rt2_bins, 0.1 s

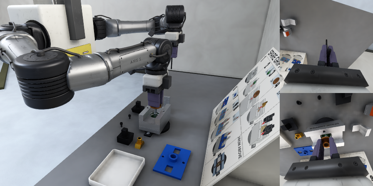R 503 -116 96, 0 0 -100, 4 100 0, 19. L 470 200 186, 0 0 -100, 0 100 0, 5. Base. Camera 701 -684 390, -38 83 -40, 91 41 -2

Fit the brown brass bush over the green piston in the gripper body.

0 128 128 126 128 128 128 255 128 128 128 128 128 128 255 128 128 128
